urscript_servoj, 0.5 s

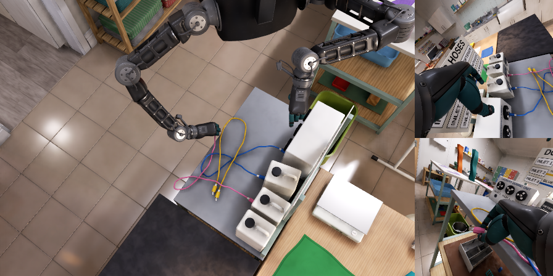R joints 29 71 -86 96 -26 43 61, 271 -251 14, -13 40 -91, 16 91 38, 3, tips 15 33 124, 18 57 125, 7 44 71, -10 40 63. L joints 102 33 -92 121 66 -76 73, 463 -2 407, 2 -1 -100, -94 34 -2, 41, tips 15 -8 124, 15 -85 125, 7 -43 74, -10 -40 66. Torso joints 526. Base. Camera 984 -396 1638, -39 6 -92, 26 96 -5
servoj([0.5133, 1.2397, -1.4931, 1.6721, -0.4586, 0.7517, 1.0668]) # right
rq_move(248) # right
set_thumb([0.015, 0.033, 0.124]) # right
set_index([0.018, 0.057, 0.125]) # right
set_middle([0.007, 0.044, 0.071]) # right
set_ring([-0.010, 0.040, 0.063]) # right
servoj([1.7886, 0.5736, -1.6028, 2.1069, 1.1452, -1.3183, 1.2676]) # left
rq_move(145) # left
set_thumb([0.015, -0.008, 0.124]) # left
set_index([0.015, -0.085, 0.125]) # left
set_middle([0.007, -0.043, 0.074]) # left
set_ring([-0.010, -0.040, 0.066]) # left
set_torso([0.526])
set_base([0.000, 0.000, 0.0000])

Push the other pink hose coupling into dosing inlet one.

servoj([0.5104, 1.3762, -1.4731, 1.9452, -0.3315, 0.4160, 1.3237]) # right
rq_move(255) # right
set_thumb([0.018, 0.055, 0.116]) # right
set_index([0.020, 0.036, 0.116]) # right
set_middle([0.007, 0.044, 0.065]) # right
set_ring([-0.010, 0.042, 0.057]) # right
rq_move(146) # left
set_middle([0.007, -0.044, 0.073]) # left
set_ring([-0.010, -0.040, 0.065]) # left
set_base([0.000, 0.000, -0.0002])
